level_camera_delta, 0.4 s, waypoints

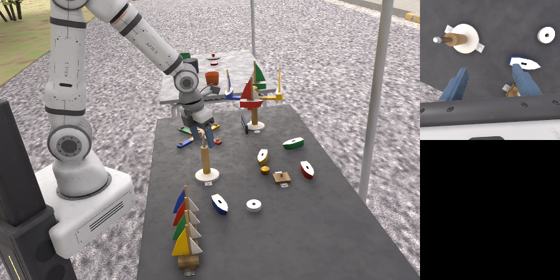R -67 535 1045, 14 98 12, 63 0 -78, 70. Base. Camera 737, -4 46 89, 100 9 0

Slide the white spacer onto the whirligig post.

R600577405523516466500
